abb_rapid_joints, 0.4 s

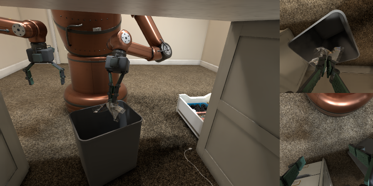R joints 60 68 -66 136 -126 82 -98, 400 -200 365, -1 0 -100, 0 100 0, 138. L joints 32 40 -41 131 12 -83 41, 609 136 373, 46 -18 -87, 37 93 0, 4. Torso joints 14. Camera 1183 144 660, -89 17 -41, 17 98 5
T_ROB_R: MoveAbsJ [60.3,68.4,-65.5,135.9,-126.3,82.1,-97.6], vmax, fine, tool0;
T_ROB_R: g_MoveTo 138.0;
T_ROB_L: MoveAbsJ [32.2,39.6,-40.9,131.4,11.6,-83.1,41.1], vmax, fine, tool0;
T_ROB_L: g_MoveTo 3.7;
Set_torso [13.8];

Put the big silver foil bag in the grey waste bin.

T_ROB_R: MoveAbsJ [60.3,68.4,-65.5,135.9,-126.3,82.0,-97.7], vmax, fine, tool0;
T_ROB_L: MoveAbsJ [30.1,34.4,-45.1,117.0,4.5,-70.0,40.5], vmax, fine, tool0;
T_ROB_L: g_MoveTo 0.0;
